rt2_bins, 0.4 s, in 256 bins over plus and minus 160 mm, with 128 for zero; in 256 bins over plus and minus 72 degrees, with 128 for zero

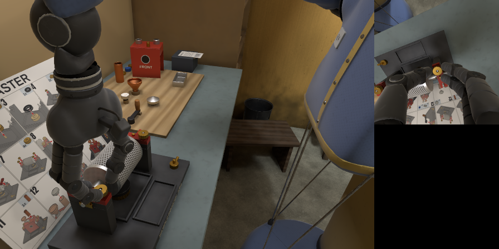R 619 376 958, 1 0 -100, 49 87 0, 20, tips 0 -22 177, 15 20 178, -15 21 178. Camera 420 673 1293, 13 -83 -55, -98 -18 3

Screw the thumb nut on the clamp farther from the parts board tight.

0 130 128 128 128 128 203 219 128 128 128 128 128 128 128 128 128
